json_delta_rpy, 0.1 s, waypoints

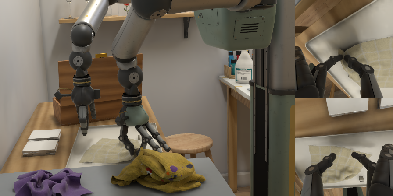R 553 -68 79, 1 0 -100, -18 -98 0, 40, tips 0 -30 145, 23 98 133, 0 28 146, -23 103 129. L 419 117 43, -1 0 -100, 74 -68 -1, 0, tips 0 9 144, 23 -103 129, 0 -9 146, -23 -102 130. Base. Camera 666 1471 511, -21 -95 -22, -97 22 -5

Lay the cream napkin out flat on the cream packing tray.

{"right": {"position": {"x": 7.7, "y": 39.7, "z": -9.9}, "rotation": {"roll": 0.0, "pitch": -0.1, "yaw": 0.5}, "grip": 0.31, "thumb": {"thumb_x": 0.0, "thumb_y": 0.5, "thumb_z": -0.1}, "index": {"index_x": 0.0, "index_y": 4.1, "index_z": -3.9}, "middle": {"middle_x": 0.0, "middle_y": 0.7, "middle_z": -0.1}, "ring": {"ring_x": 0.0, "ring_y": -0.3, "ring_z": -0.6}}, "left": {"position": {"x": 1.1, "y": 0.1, "z": 0.0}, "thumb": {"thumb_x": 0.0, "thumb_y": -1.7, "thumb_z": -0.2}, "index": {"index_x": 0.0, "index_y": 0.0, "index_z": 0.1}, "middle": {"middle_x": 0.0, "middle_y": 5.0, "middle_z": -1.4}, "ring": {"ring_x": 0.0, "ring_y": -1.8, "ring_z": -1.8}}, "base": {"forward": -0.2, "left": 0.3, "turn_left": 0.0}}
